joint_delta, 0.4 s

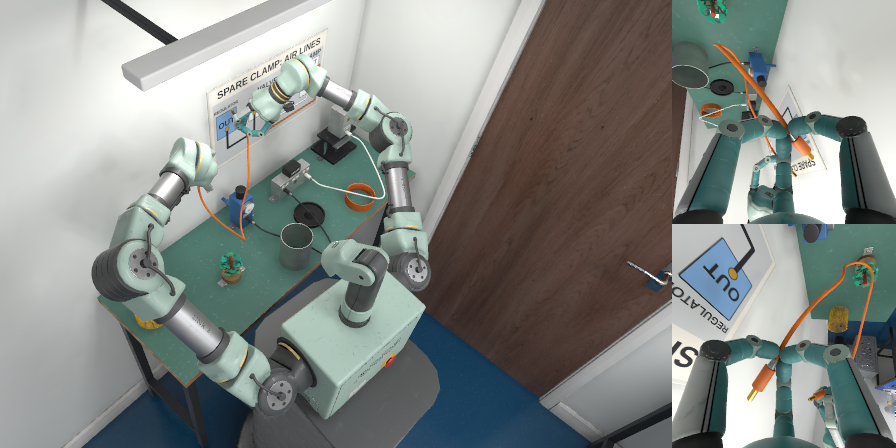R joints 120 37 -96 71 -86 87 48, 630 -164 1242, 36 49 -79, -80 60 0, 3, tips 0 -15 133, 3 3 134, -9 5 132. L joints 139 22 -116 94 -78 60 100, 559 15 1239, 47 -37 -80, 63 78 1, 2, tips 0 14 133, 3 -2 134, -8 -5 131. Torso joints 355. Base. Camera -221 471 2188, 37 -51 -78, -68 -72 14

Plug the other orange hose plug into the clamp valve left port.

R562602470624424482697497t500507496i491494492m507497495 L630323434515452552928498t500490494i487508489m508505494 B500500500
